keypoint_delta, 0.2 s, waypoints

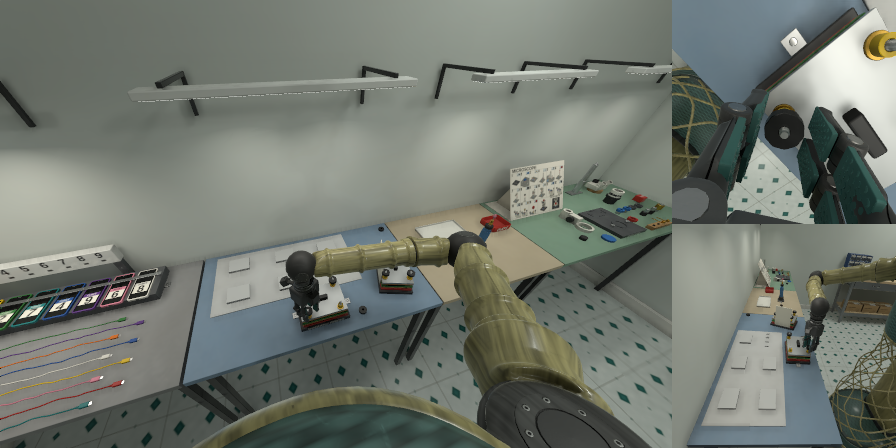R -98 721 410, 0 100 0, 62 0 78, 38. Base. Camera 831, 0 64 77, 100 0 0

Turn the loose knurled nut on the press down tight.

R500499501512500492487500507 B500500500
